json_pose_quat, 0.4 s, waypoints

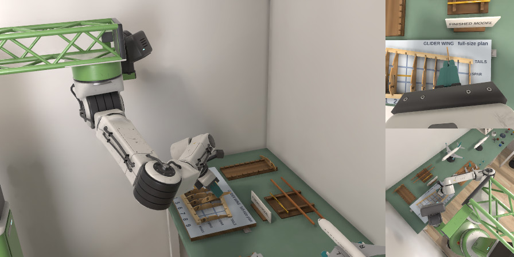R 676 -38 84, 52 10 -85, 19 -98 0, 2. Base. Camera 282 -1172 841, 25 89 -39, 96 -29 -5
{"arm": {"position": [0.676, -0.038, 0.084], "rotation": [0.028, -0.957, -0.091, -0.272], "gripper": 0.002}, "base": [0.000, 0.000, 0.000]}

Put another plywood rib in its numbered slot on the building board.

{"arm": {"position": [0.648, -0.058, 0.055], "rotation": [0.002, -0.960, 0.000, -0.278], "gripper": 0.000}}
